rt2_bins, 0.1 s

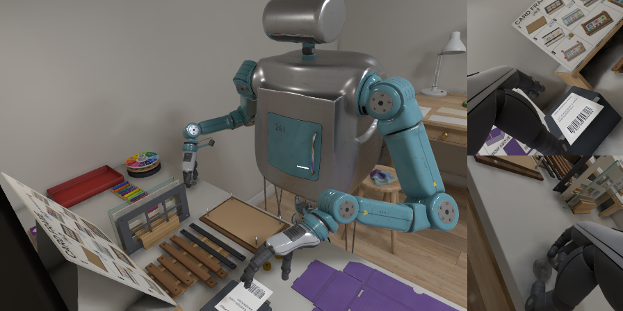R 250 -417 818, 0 0 -100, 85 53 -1, 27, tips 16 18 106, 16 76 108, 6 44 74. L 496 198 948, 46 -12 -88, -85 23 -48, 96, tips 15 12 123, 21 -106 124, 4 -106 125. Base. Camera 849 511 1496, -60 -66 -46, -71 70 -8

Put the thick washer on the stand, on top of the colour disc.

0 128 128 128 128 128 128 184 128 129 128 129 126 128 128 128 128 128 128 128 128 128 128 0 128 128 128 128 128 128 128 128 128 128 128 128
